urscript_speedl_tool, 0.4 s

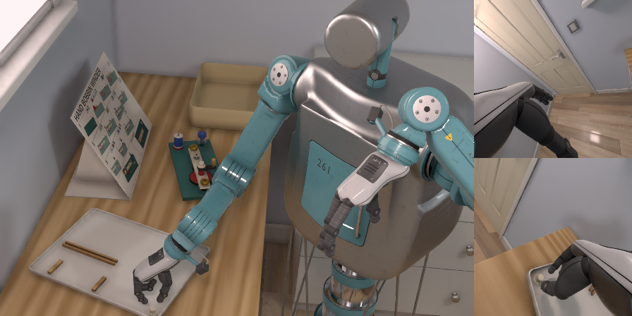R -142 1146 1131, 0 100 0, -98 0 -18, 9, tips 15 29 124, 16 63 125, 6 43 75. L 215 684 839, 0 100 0, 76 0 65, 96, tips 15 12 123, 21 -106 124, 4 -106 125. Base. Camera 1188, 3 55 83, 100 -5 0

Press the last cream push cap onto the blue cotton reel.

speedl(in_tool([0.012, 0.001, 0.044, 0.00, 0.01, -0.09]), a=5) # right
rq_move(230) # right
set_thumb([0.000, 0.000, 0.000]) # right
set_index([0.000, 0.000, 0.000]) # right
set_middle([0.000, 0.000, 0.000]) # right
speedl(in_tool([0.000, 0.000, 0.000, 0.00, 0.00, 0.00]), a=5) # left
rq_move(0) # left
set_thumb([0.000, 0.000, 0.000]) # left
set_index([0.000, 0.000, 0.000]) # left
set_middle([0.000, 0.000, 0.000]) # left
set_base([0.000, 0.000, 0.000])
